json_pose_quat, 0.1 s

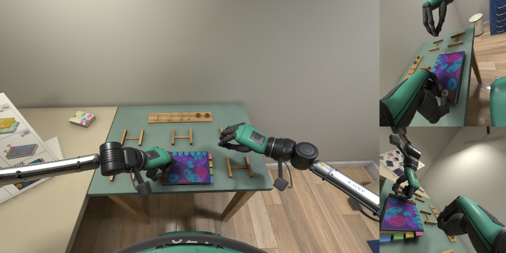R 400 -113 110, 34 54 -77, 40 66 64, 0, tips 15 41 124, 22 51 125, 4 50 125, -13 51 122, -27 53 109. L 329 88 32, -5 -3 -100, -67 74 2, 5, tips 17 -32 107, 19 -60 108, 7 -44 67, -10 -42 60, -22 -40 55. Base. Head 0 48. Camera 98 0 565, 64 0 -77, 0 -100 0
{"right": {"position": [0.400, -0.113, 0.110], "rotation": [0.097, 0.254, 0.905, 0.327], "gripper": 0.000, "thumb": [0.015, 0.041, 0.124], "index": [0.022, 0.051, 0.125], "middle": [0.004, 0.050, 0.125], "ring": [-0.013, 0.051, 0.122], "little": [-0.027, 0.053, 0.109]}, "left": {"position": [0.329, 0.088, 0.032], "rotation": [0.030, 0.359, -0.933, 0.003], "gripper": 0.005, "thumb": [0.017, -0.032, 0.107], "index": [0.019, -0.060, 0.108], "middle": [0.007, -0.044, 0.067], "ring": [-0.010, -0.042, 0.060], "little": [-0.022, -0.040, 0.055]}, "base": [0.000, 0.000, 0.000], "head": [-0.002, 0.834]}

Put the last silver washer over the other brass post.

{"right": {"thumb": [0.016, 0.045, 0.123], "index": [0.021, 0.047, 0.124], "middle": [0.004, 0.049, 0.125]}, "left": {"position": [0.328, 0.088, 0.030], "gripper": 0.002, "thumb": [0.017, -0.034, 0.106], "index": [0.019, -0.057, 0.106], "little": [-0.021, -0.040, 0.055]}, "head": [-0.005, 0.833]}
